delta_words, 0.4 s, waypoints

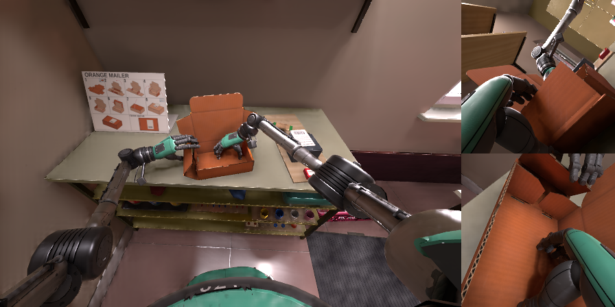R -4 533 480, -1 100 1, -100 -1 7, 88, tips 15 -4 124, 21 96 126, 3 102 124, -12 96 122, -27 96 107. L -168 470 450, 69 58 43, -64 77 -2, 90, tips 15 7 124, 21 -98 126, 4 -98 125, -12 -99 122, -27 -97 106. Base. Head -7 44. Camera 549, 1 73 69, 100 -1 0

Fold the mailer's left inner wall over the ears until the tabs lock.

R right 5 down 17 near 1 tipnear 1 tipright 1 close 14t500509501i500496501m500493501r500500500l500501499 L right 6 up 4 away 3 cw 1 tipleft 1 close 9t499498500i500509500m500511500r500510500l500511503 B500500500 E502499
